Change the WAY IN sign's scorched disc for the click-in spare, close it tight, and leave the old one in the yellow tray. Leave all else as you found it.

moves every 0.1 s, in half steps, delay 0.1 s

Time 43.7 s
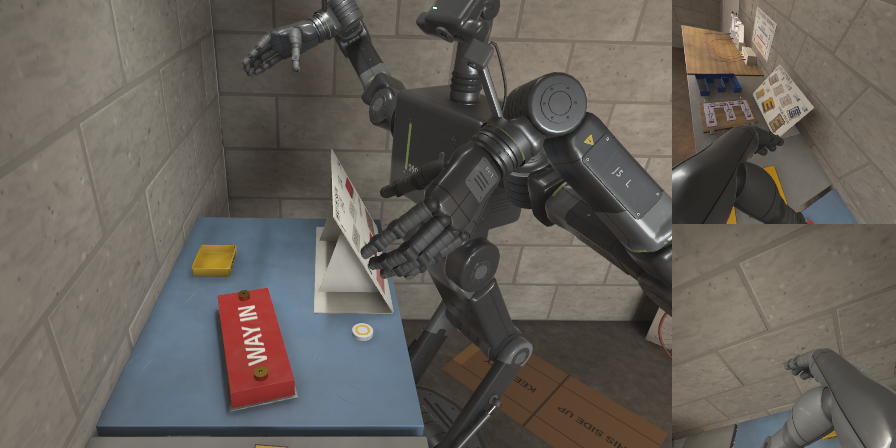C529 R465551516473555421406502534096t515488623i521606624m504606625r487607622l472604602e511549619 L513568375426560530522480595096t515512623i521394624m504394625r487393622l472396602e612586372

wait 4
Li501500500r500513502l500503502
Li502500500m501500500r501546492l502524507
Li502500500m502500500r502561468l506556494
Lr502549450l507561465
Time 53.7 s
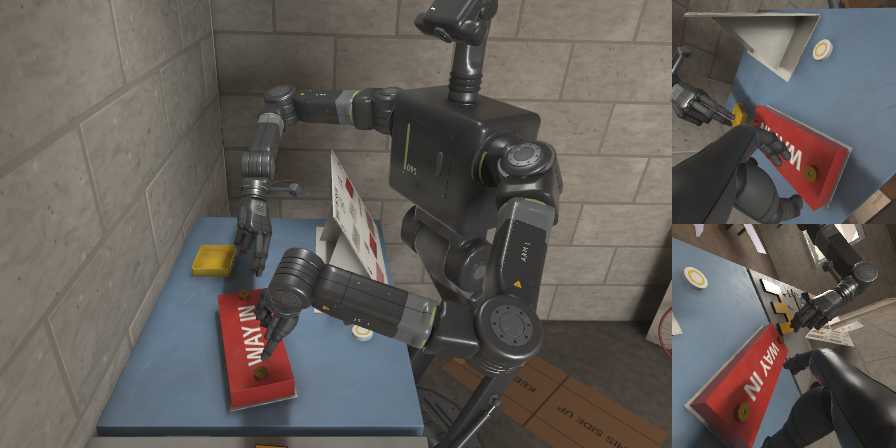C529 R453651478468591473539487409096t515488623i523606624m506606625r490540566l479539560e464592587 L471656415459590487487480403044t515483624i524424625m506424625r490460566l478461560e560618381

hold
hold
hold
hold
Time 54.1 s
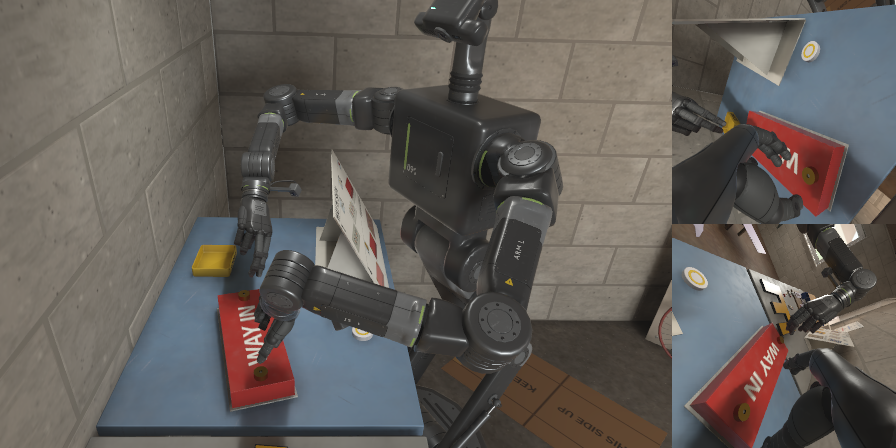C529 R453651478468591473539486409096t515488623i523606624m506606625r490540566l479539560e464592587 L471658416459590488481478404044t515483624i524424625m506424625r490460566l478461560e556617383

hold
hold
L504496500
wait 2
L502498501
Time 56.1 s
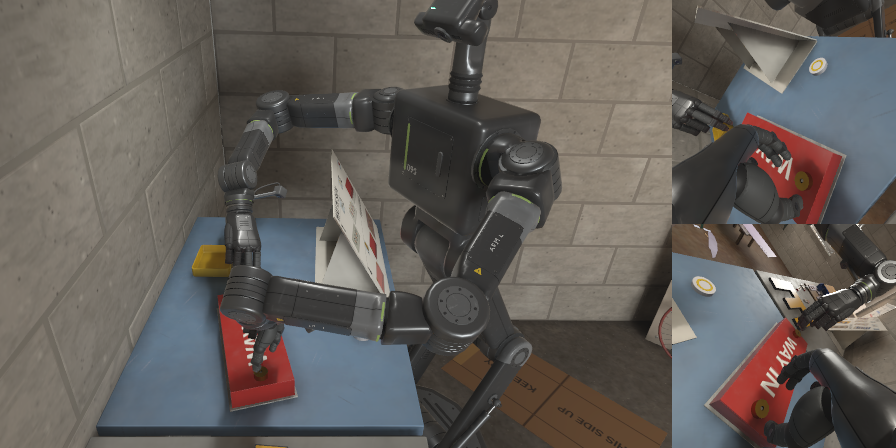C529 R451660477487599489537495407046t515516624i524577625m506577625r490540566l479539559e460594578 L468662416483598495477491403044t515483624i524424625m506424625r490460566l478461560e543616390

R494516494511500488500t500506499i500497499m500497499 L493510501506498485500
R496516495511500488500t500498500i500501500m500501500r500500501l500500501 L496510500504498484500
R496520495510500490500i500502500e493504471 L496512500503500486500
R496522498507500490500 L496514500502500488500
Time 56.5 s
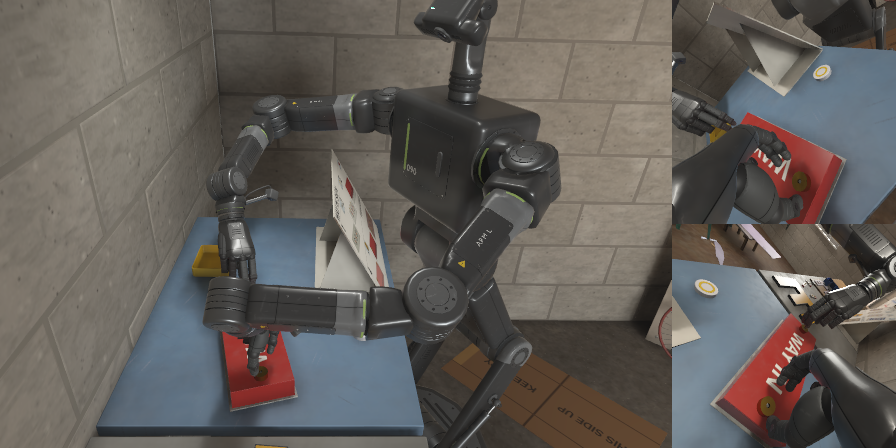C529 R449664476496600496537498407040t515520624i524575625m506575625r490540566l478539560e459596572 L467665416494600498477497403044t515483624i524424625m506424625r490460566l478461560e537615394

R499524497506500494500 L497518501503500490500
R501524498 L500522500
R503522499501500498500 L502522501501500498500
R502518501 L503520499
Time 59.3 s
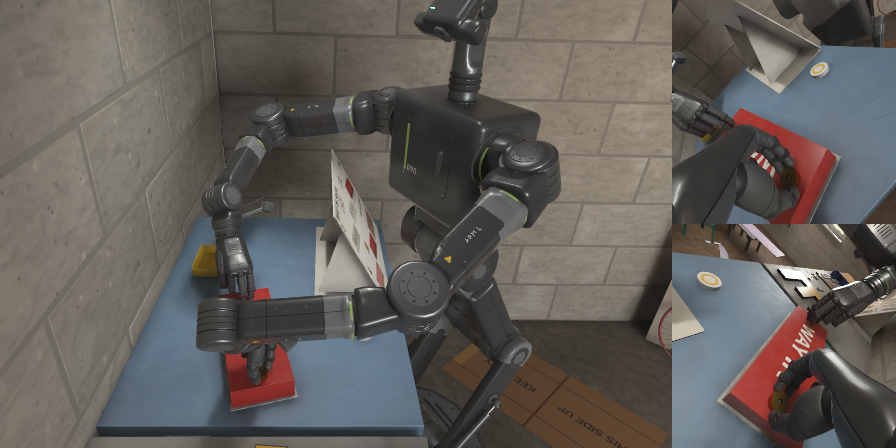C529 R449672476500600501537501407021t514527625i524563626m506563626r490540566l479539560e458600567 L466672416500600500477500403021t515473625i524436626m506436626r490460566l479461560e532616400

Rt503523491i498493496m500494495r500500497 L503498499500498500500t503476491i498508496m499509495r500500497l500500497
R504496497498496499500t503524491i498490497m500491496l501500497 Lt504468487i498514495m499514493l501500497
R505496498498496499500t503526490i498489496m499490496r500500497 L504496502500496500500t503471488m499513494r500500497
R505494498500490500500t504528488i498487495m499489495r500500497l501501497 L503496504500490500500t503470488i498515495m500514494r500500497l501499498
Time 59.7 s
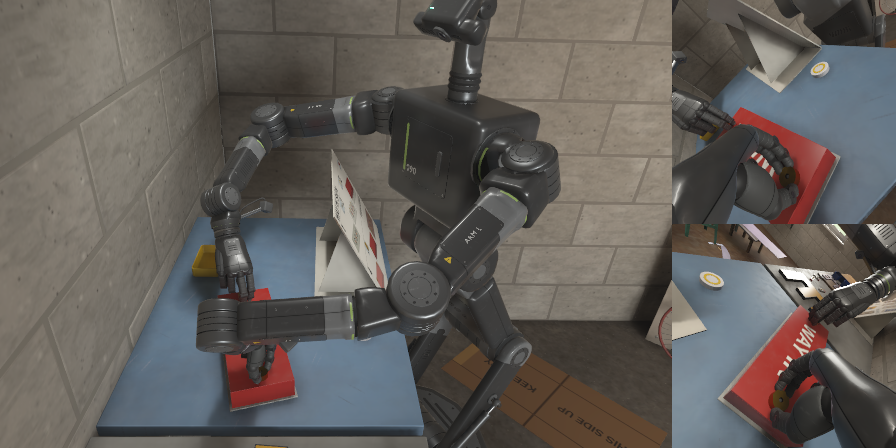C529 R449673476500600500538500408018t515530624i523564625m506563624r490540563l479539557e458600567 L466673416500600500478500403018t515470623i523437624m506437624r490460563l479461557e532616400

R505496496499482502500 L503496504500482500500l501500498
R505494496499470502500t504530488i498484495m500486495r500500497l500500498 L504496502502472501500r500500497l500500498
R506494497498460499500m500487495l500500498 L504496502502460501500t504469487l500500498
R505496498500440500500m500488495r500501497l500500498e495508447 L502496501500440500500e557520463
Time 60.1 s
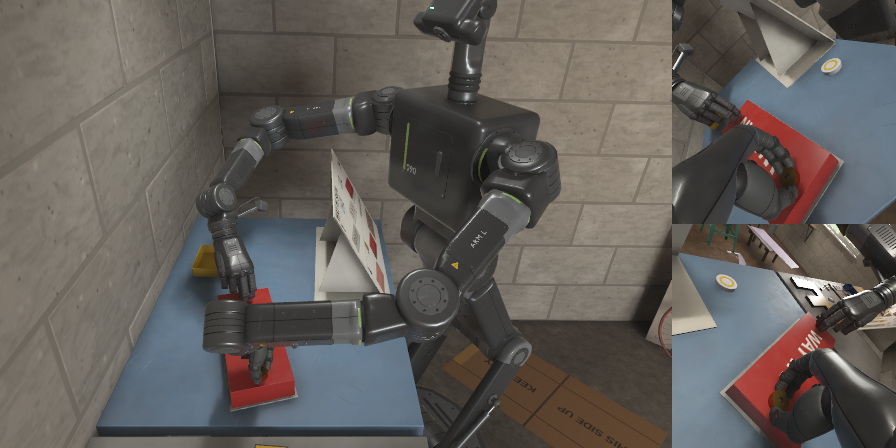C529 R449672476500600500551501414018t516530624i523564625m505562624r490540560l479540554e458601565 L466672416500600500492500400017t514470624i524438624m506437624r490460560l479461554e535617398

R505496498500414500500 L502496501499414502500r500499497l500499498
R505496498500394500500t502531487l500501498 L502496501499396502500
R505496498501388498500r499501499e501502385 L502496501502390501500
R505496498501386498500 L502496501502388501500t506469487r499499499l500499499
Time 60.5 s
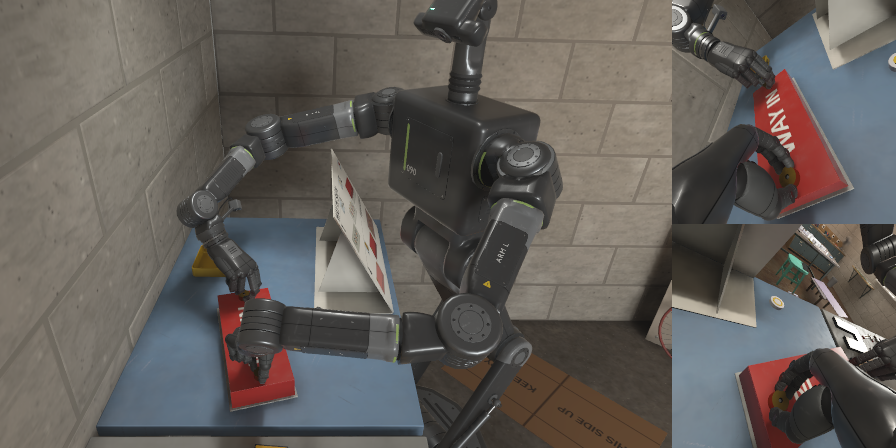C529 R449672476500600500590500456018t516530624i523563625m505562624r490541557l479541552e457604553 L466672416501600499548499412017t514470624i524438624m506437624r490459557l479460552e550622389

R504496500500390500500 L503498504502392501500e567548502
R504496500500390500500t501531487r500501499l500501499 L503498504501392503500e549578536
R504496500502388501500 L501498503500388500500r500499499l500499499e530580550
R504496500502388501500 L501496503500388500500
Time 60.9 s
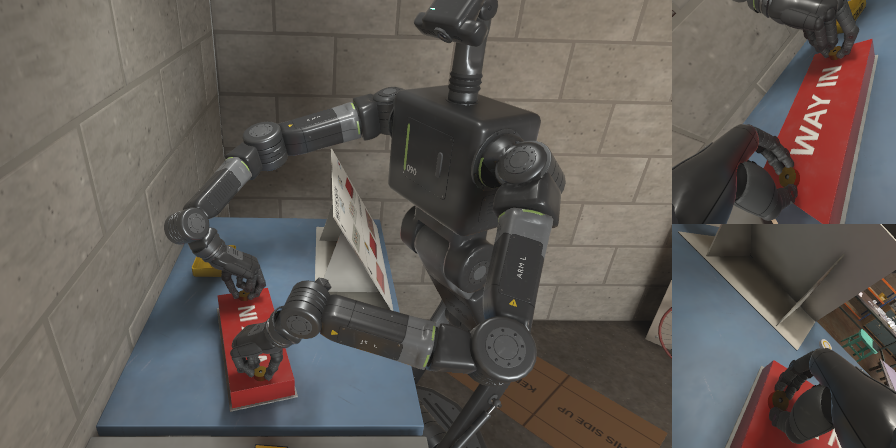C529 R449672475500600500596500529017t516530624i523563625m505562624r490542556l478541551e458603532 L467672416500600500595500468017t514470624i524438625m506437624r490458557l478459551e563631388

R504496500500388500500e516480438 L501496503500388500500
R504496502501404498500 L501496503500404500500
R504496502503446499500 L501496503500444500500
R504496502502480501500
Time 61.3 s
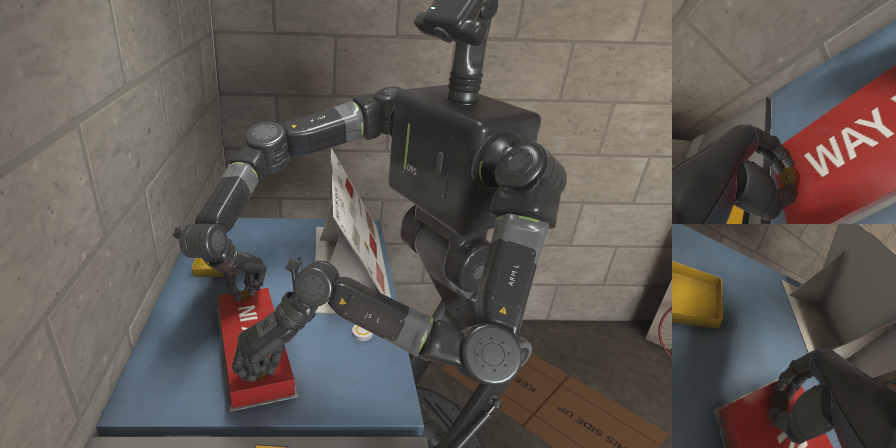C529 R449672475500600500557500582017t516531624i523564625m505562624r490542556l478542551e461599521 L467672416499600501594500535017t514470624i524437625m506437624r490458556l478458551e564642398

R504496502500496500500
Rt500530487i499484494r500501500
hold
Rt499525491i499487496m500491496 Lt505475490i498512496m499511495
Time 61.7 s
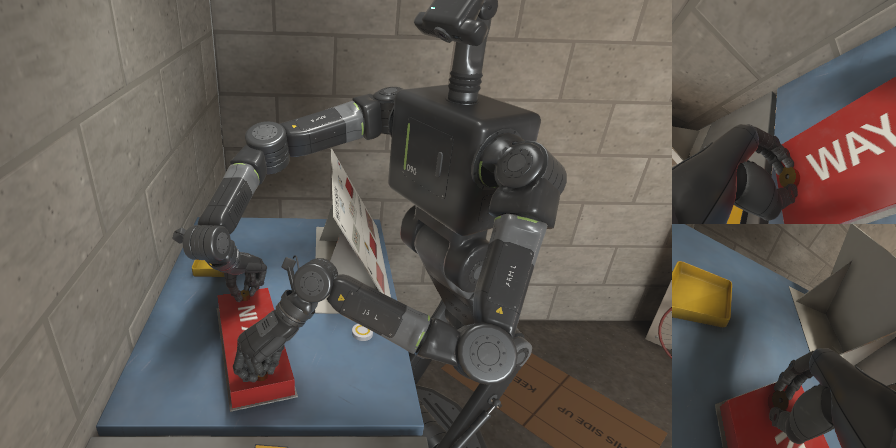C529 R449672475500600500553500584017t515531624i524563625m505562624r490543556l478542550e461599520 L467672416500600500592500538017t514470624i524437625m506437624r490458556l478458551e563643400

Rt500510498i498496499m500496499 Lt502490498i499504499m500504499
R504496502500502500500t501500500i499501500m499500500r500499500 L501496503498502499500t500501500i500499500m500499500
R502496501500504500500t502499500i499502500m500501500 L502498501500504500500t500501500i500499500
R502498501500510500500t501499500i499502500m500502500 L502498501500510500500t500501500i500498500m500498500
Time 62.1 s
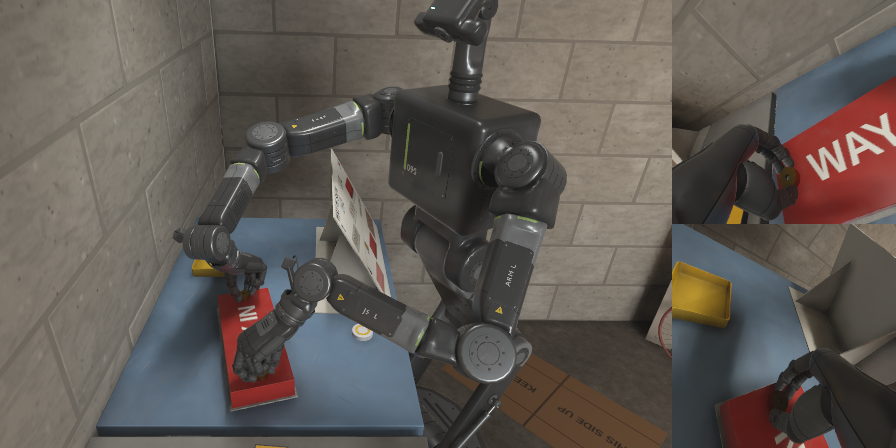C529 R449672475500600500554500584020t515529624i524565625m505563625r490543556l478542550e461599520 L466672416500600500593500537021t514472624i524436625m506436625r490458556l478458551e562642400

R502498501500540500500t501499500i499502500m500502500 L502498501500540500500t500501500i500498500m500498500
R502498501499578502500t500495500i500504500m500504500r500500501l500500501 L502498501498578499500t500503500i500496500m500496500
R501498503499602502500i500504500m501504500r500499504l501497503e486514542 L502498501500600500500t500504500i500497500
R501498503500606500500i501503500m501504500l501498505 L502498501500606500500i500499500m500499500
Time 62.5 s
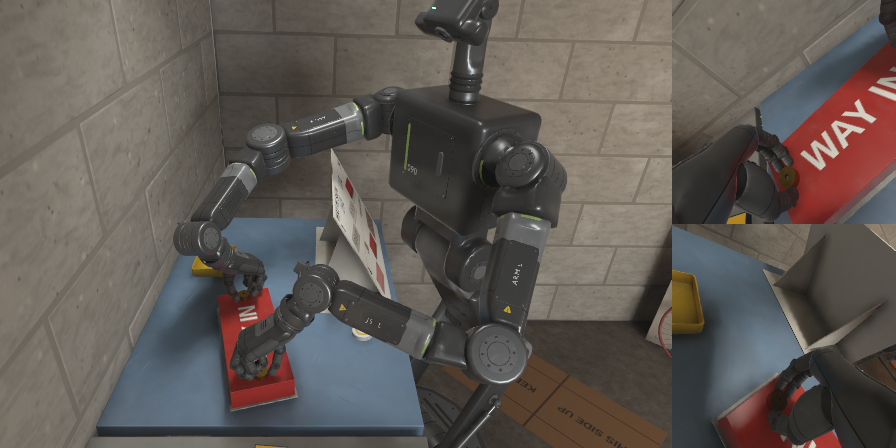C529 R449672475499600500580500561027t515525624i523568625m505566625r490542557l478542551e461601522 L467672416500600499600500503026t514474624i524433625m506432625r490458556l478458551e564639395

R501498503498604499500t500499500i501500500r500499507l500499503 L502498501502606501500t501502500i500499500m500499500r500500503l500502503
R501498503498606499500i501500500m500502501r500499505l500500505e484510589 L500496500502606501500r500501504l501503505e460468490
R500498504497606501500r500499505 L502496501502606501500t501500500i500498500r500502507l500501503
R502498505498606499500r500500502l501499504 L501496503503606499500r500500504l501501505
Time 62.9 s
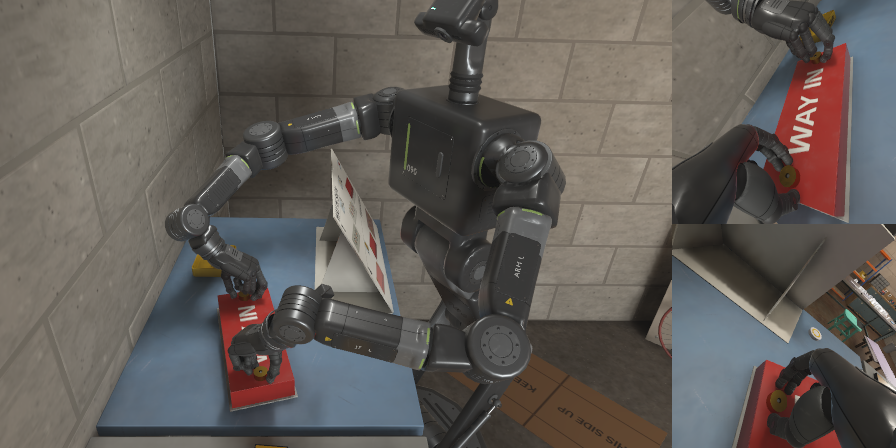C529 R449672475500600501600500493032t515523624i524570625m506570625r490540564l478539557e458603536 L466672416500600499578499437030t514476624i524432625m506431625r490458559l478460554e561631389

R503498504498606499500r500500501l500500502e496500607 L501498503500608500500r500500504
R501498503499606502500r500500501l500500501 L501498503500608500500r500500502l501501504
R502498501499606502500 L501498503500608500500r500500502
R504498502497602501500e507480583 L502496501500602500500r500500502
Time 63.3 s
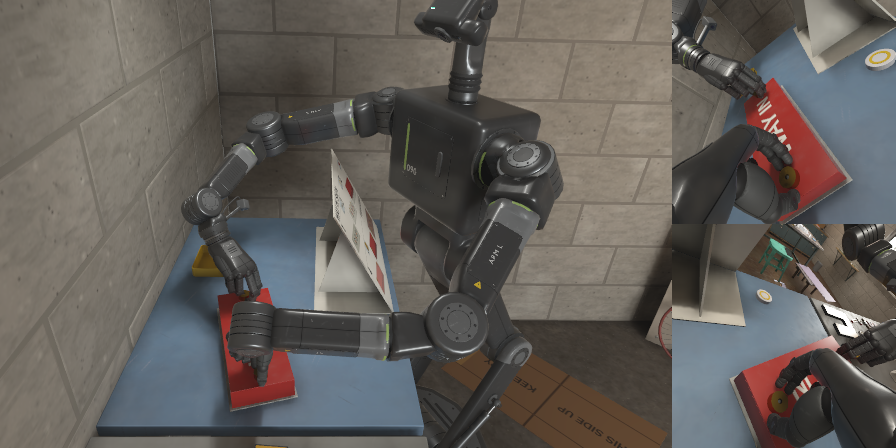C529 R449672475500600501570501429032t515523624i524570625m506570625r490540566l478539559e457603556 L466672416500600500517500401031t514476624i524430625m506431625r490459564l479461559e546625394

R504496500496570500500 L502496501500570500500r500501501
R504496502497530501500m501500500 L504496500500532500500r500501501
hold
R504498497 L504498497
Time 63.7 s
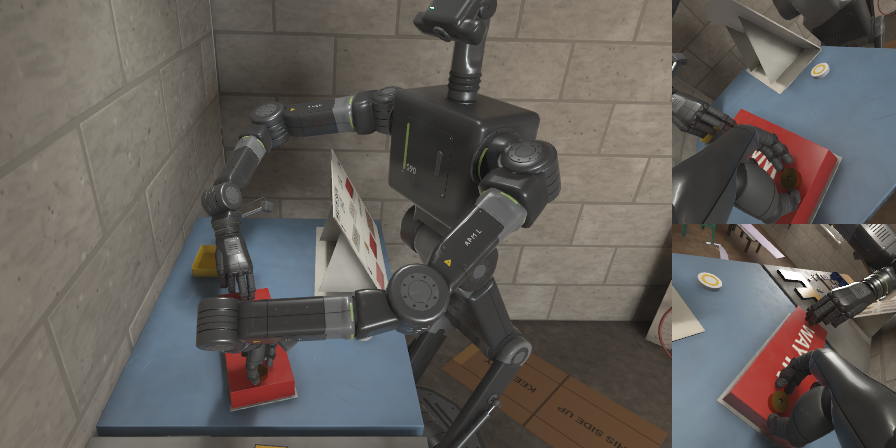C529 R449672476500600500537500407032t515523624i524570625m506570625r490540566l478539559e458600567 L466672416500600500476500403031t514476624i524430625m506431625r490460566l479461559e532618401

R504498497500500500500
Rm499500500
Rt500505500i500496500m499495500 Lt501496500i500504500m500504500
R502498501500498500500 L502498501498498499500
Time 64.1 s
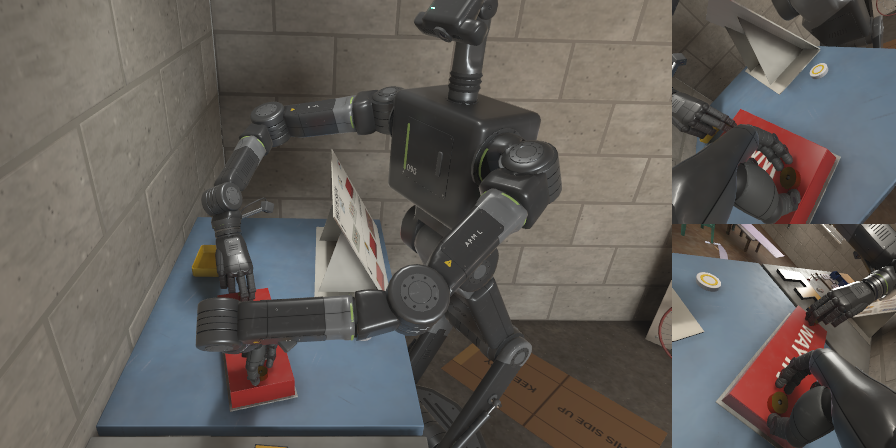C529 R449672475500600500537500407032t515523624i524570625m506570625r490540566l478539559e458600567 L466672416500600500476500403031t515476624i524430625m506431625r490460566l479461559e532618401

Rt500505500i500496500m500495500 L503500499498496499500t500496500m500504500
R503498499500494500500t500504500i500496500m500495500 L503500499500494500500t500497500i500504500m500504500
R503498499500490500500t500499500i500496500 L503498499500490500500t500502500m500504500
R503498499500482500500t500503499i499500500m500499499 L503498499500482500500t500502500i500504500
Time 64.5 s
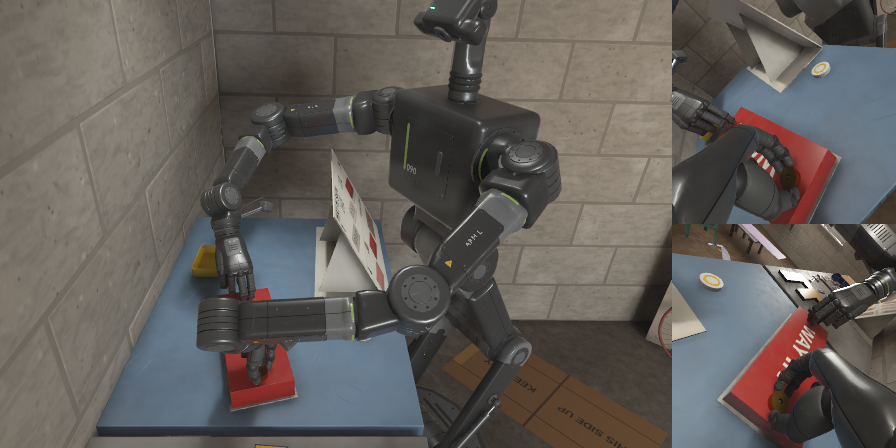C529 R449672476500600500539500408022t515527625i524564625m506563626r490540566l478539559e458600567 L466672416500600500479500402022t515473624i524435625m506436625r490460566l479461559e532618401

R503498499500464500500t501512497i499497499m500496498r500500498l501500498 L503498499500464500500t501494499i499501500
R502500501502434501500t502520494i499494498m500493497r500500497 L503498499499434502500t501486497i499504499m500504498r500500497l500500498
R503498499500410500500t501521493i499491497m500491496l501500497e493514421 L504498497499410502500t502482495i498506498m500506497l501500497
R504498497500400500500i499490497m500490496r500500497 L505498498502400501500t502482494i499508497m500507496r500500497
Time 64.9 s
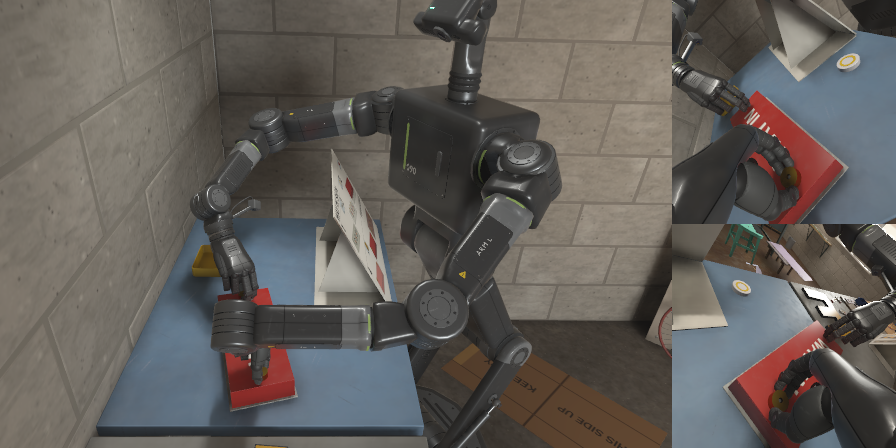C529 R449672476500600500566500425019t516530624i524564625m506563625r490540564l479539558e457602562 L466672416500600499511499401019t514471624i524437625m506438625r490460564l479461558e539622397

R505498498500398500500r500500497l500500498 L504498500502398501500t503481494i499509497m500508496r500500497l501499497
R504498500500398500500r500500497l500500498e504496393 L504498502502398501500r500500497
R504498500500396500500r500500497l500501498 L504498502501396503500t504483495r500500497l500500498
R503498499502396501500 L505498503501396503500r500500497l500500498
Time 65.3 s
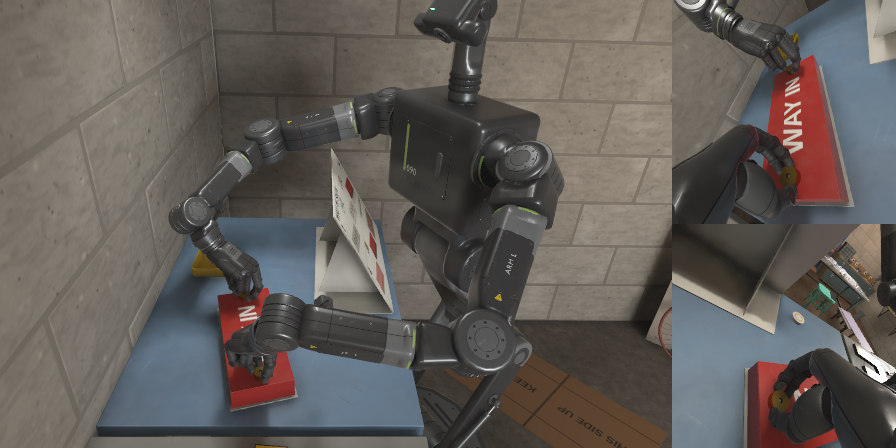C529 R449672476500600499599500483018t516530624i524563625m506562625r490540561l479539555e457604544 L466672415501600500571499430018t514470624i524437625m507438624r490460561l479460555e556629390

R503498499502396501500r500501497l500501498 L504498505499398502500
R503498499502398501500e522486418 L503498504500398500500
R502498501501398503500 L502498505500398500500r500499498l500499498
R502498501501398503500t499520494r499501498l500501498 L502498505500398500500
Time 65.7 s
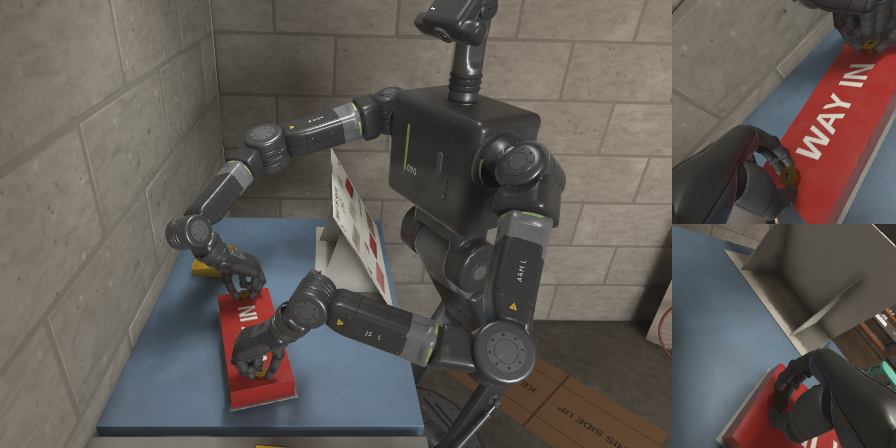C529 R449672475501600500586499550018t517530624i524563625m506562625r491541558l479541553e460602526 L467672415501600500600499491018t514470624i524437625m507438624r490460558l479460553e565635391

R502498501500414500500 L500498504499414502500
R502498501500450500500 L500496504497450501500r499499499l500499499
Rt498519494r500502499 L500496504497482501500
hold
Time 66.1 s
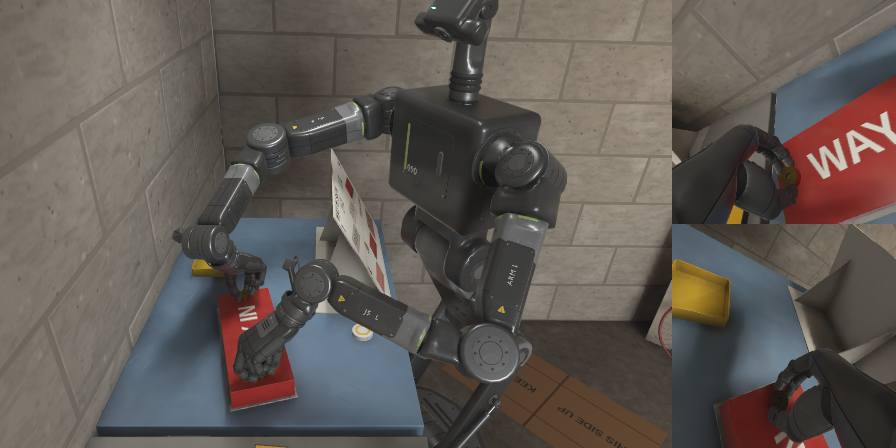C529 R449672475501600500554500584018t517530624i525564625m506563625r490542556l478542551e461600520 L467672415500600500593500538018t514470624i524437625m507438624r490459557l478459551e563641398

Lt505482494i498509497m499508497r500498499
Rt499515495i498492498m499492497 Lt504486496i498507498m499507498r500499500
Rt499506498i499497499m500497499 Lt501494499i499503499m500502499
R502498501499502502500t500499500i500501500m500501500r500499500 L500498504501502498500t499500500i501500500m501499500r500501500
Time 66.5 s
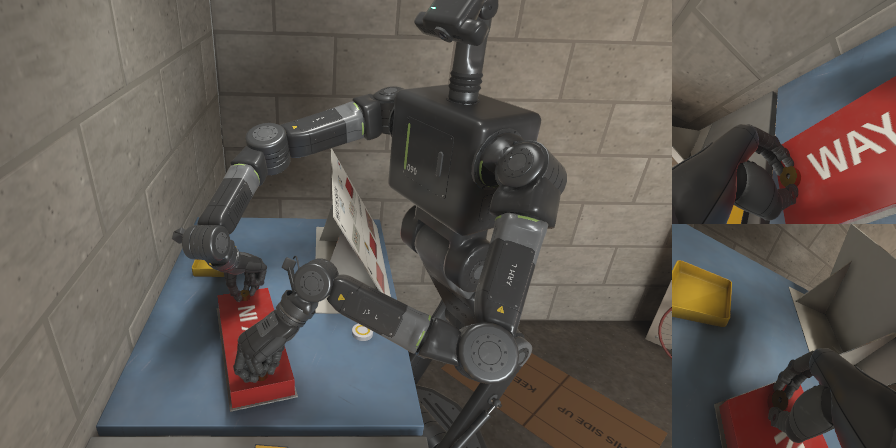C529 R449672475501600500554500584018t516530624i524564625m506563625r490543556l478542551e461600520 L467672415500600500592500538018t515470624i523436625m506438625r490457556l478459551e563641399

R502498501499504502500t500499500i500501500 L501498503501504498500t499501500i501499500m501498500r500501500
R502498501499512502500t500498500i500501500m500502500 L501498503500510500500t500501500i500498500m500498500
R502498501502542501500t500498500i500502500m500502500e500502504 L501498503500542500500t500502500i500497500m500498500
R501498503500578500500t500496500i500504500m500505500r500500501l500500501 L501500503500578500500t500503500i500497500m500497500
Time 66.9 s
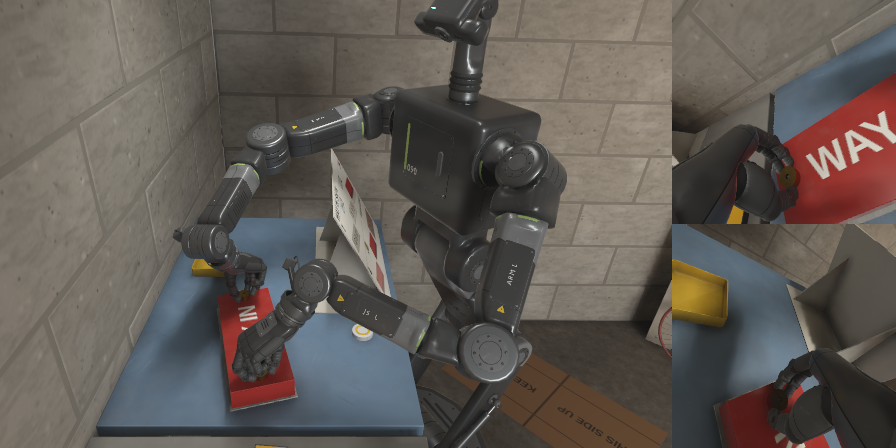C529 R449672475500600500558500581023t517528624i525566625m506565625r490542556l478542551e461600520 L467672416500600500594500533022t514472624i524435625m507435625r490458556l478459551e562641398

R499498502500600500500t499496500r500498503l500499503 L503498499500600500500m500497500
R501500503500606500500i499502500r500499506e484514559 L503498499500606500500m500498499
R501500503500606500500r500499504l501498506 L501496498500608500500i500499500r500500501l500500501
R500498504499606502500l500500503 L500496500502608501500t501500500m500499500r500501502
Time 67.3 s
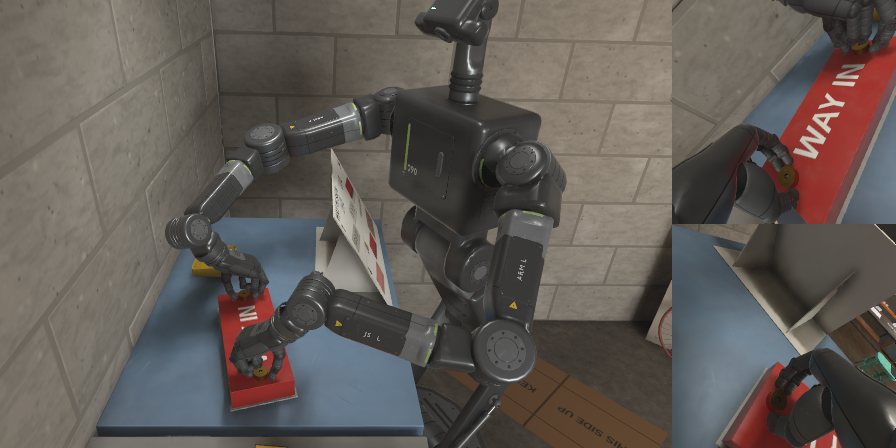C529 R449672475500600501596500529031t516524624i524570625m506569625r490541560l478540554e459602527 L467673416501600499595499468028t514475624i524432625m507432624r490458556l478459551e564633390

R500498504499606502500t499500500r500501504l500500503e486508602 L501498503502606501500i500499500l500501501
R500498504498606499500l500500502 L501498503502606501500r500500502l500500501
R501498503498608499500e496498607 L502496501502606501500t500501500r500500502l500500503
R501498503497606501500m500501500r500500502 L502496501500606500500t500501500
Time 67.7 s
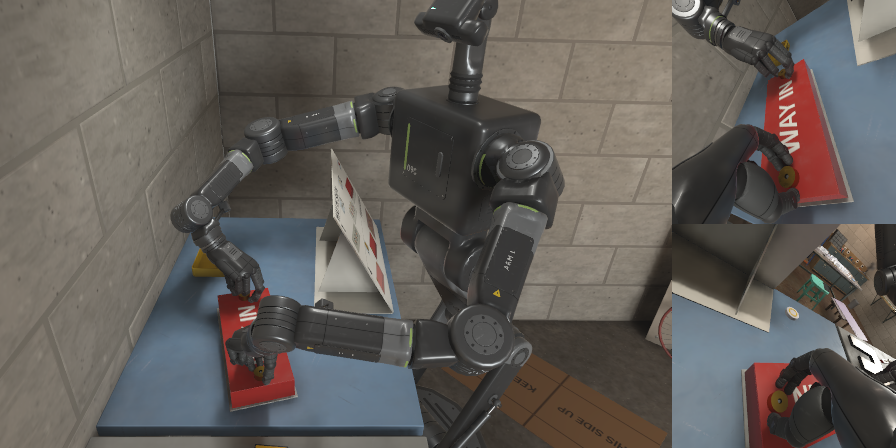C529 R449672475500600501591500458031t515524624i524570625m506569625r490541564l478540558e457604546 L467673416500600500550499413029t514475624i524431625m507431624r490459559l478459552e554627389

R504498502499606502500r500499501l501500501 L502496501500606500500r500500502
R504498502499602502500e507482583 L502498501500604500500r500499503l500500502
R504496500497570501500r500499501 L502496501500572500500t501500500i500499500m500499500r500500504l501502503
Rl500499501 Lm500499500r500499503l501502503
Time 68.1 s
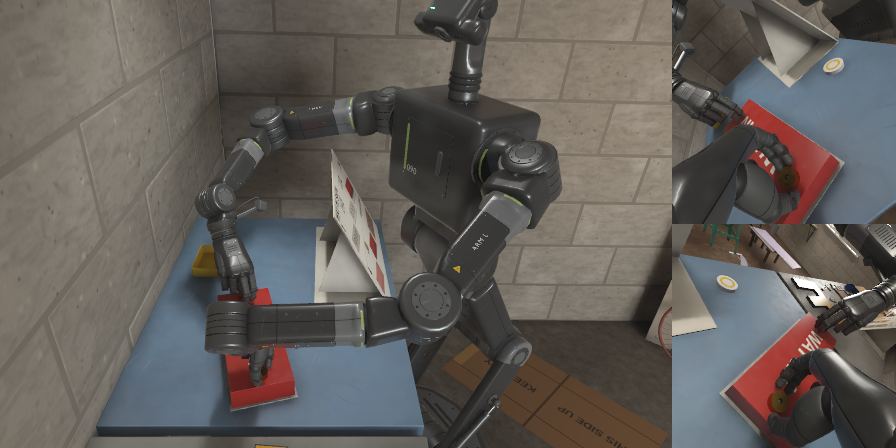C529 R449672476500600501543501410031t515524624i524570625m506570625r490541566l479540559e458601564 L466672416500600501483501401030t514476624i524431625m507431624r490459562l478459555e536619398

R504498500498506499500 Lm500499500r500500502l501501503
Lm499500500r500500502
R503498499 Lm499500500
R503498499499500502500 Lm500500501r500501501
